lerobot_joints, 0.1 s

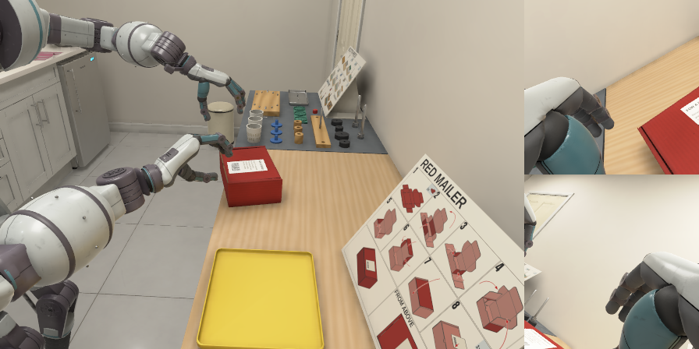R joints 64 43 -82 121 128 35 -77, 615 96 1030, 64 58 -51, 37 35 86, 50, tips 21 23 153, 30 93 155, 6 93 154. L joints 2 78 7 133 34 -63 62, 570 428 1053, 22 4 -97, -95 -20 -22, 89, tips 21 -3 154, 30 -113 155, 6 -112 155. Torso joints 524. Base. Camera 796 -752 1460, -7 88 -47, 100 9 3
{"right_j1.pos": 63.8, "right_j2.pos": 42.8, "right_j3.pos": -81.9, "right_j4.pos": 121.1, "right_j5.pos": 127.8, "right_j6.pos": 35.4, "right_j7.pos": -77.0, "right_grip.pos": 42, "right_thumb_x.pos": 21.4, "right_thumb_y.pos": 23.0, "right_thumb_z.pos": 153.3, "right_index_x.pos": 29.7, "right_index_y.pos": 93.2, "right_index_z.pos": 154.8, "right_middle_x.pos": 6.2, "right_middle_y.pos": 93.0, "right_middle_z.pos": 154.3, "left_j1.pos": 1.7, "left_j2.pos": 78.1, "left_j3.pos": 6.9, "left_j4.pos": 133.4, "left_j5.pos": 33.8, "left_j6.pos": -63.4, "left_j7.pos": 62.4, "left_grip.pos": 75, "left_thumb_x.pos": 21.4, "left_thumb_y.pos": -3.2, "left_thumb_z.pos": 153.5, "left_index_x.pos": 29.9, "left_index_y.pos": -112.6, "left_index_z.pos": 154.9, "left_middle_x.pos": 5.7, "left_middle_y.pos": -112.4, "left_middle_z.pos": 154.6, "t1.pos": 524.1, "forward.pos": 0.0, "left.pos": 0.0, "turn_left.pos": 0.0}

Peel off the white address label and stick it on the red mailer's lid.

{"right_j1.pos": 63.6, "right_j2.pos": 42.7, "right_j3.pos": -81.9, "right_j4.pos": 121.1, "right_j5.pos": 127.7, "right_j6.pos": 35.5, "right_j7.pos": -77.0, "right_grip.pos": 42, "right_thumb_x.pos": 21.5, "right_thumb_y.pos": 22.8, "right_thumb_z.pos": 153.3, "right_index_x.pos": 29.6, "right_index_y.pos": 93.2, "right_index_z.pos": 154.7, "right_middle_x.pos": 6.2, "right_middle_y.pos": 93.1, "right_middle_z.pos": 154.3, "left_j1.pos": -4.6, "left_j2.pos": 74.3, "left_j3.pos": 15.2, "left_j4.pos": 133.9, "left_j5.pos": 33.9, "left_j6.pos": -63.9, "left_j7.pos": 58.1, "left_grip.pos": 74, "left_thumb_x.pos": 21.4, "left_thumb_y.pos": -3.3, "left_thumb_z.pos": 153.6, "left_index_x.pos": 29.9, "left_index_y.pos": -112.6, "left_index_z.pos": 154.9, "left_middle_x.pos": 5.5, "left_middle_y.pos": -112.4, "left_middle_z.pos": 154.5, "t1.pos": 524.5, "forward.pos": 0.0, "left.pos": 0.0, "turn_left.pos": 0.0}
